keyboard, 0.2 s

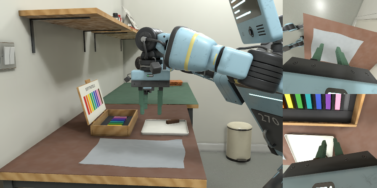R 12 268 1280, -1 100 1, -16 -1 99, 23. L 26 177 784, -1 100 0, -99 -1 11, 40. Base. Camera 1152, 0 16 99, 100 2 0

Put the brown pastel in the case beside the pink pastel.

R> d55 s15 q7 z3
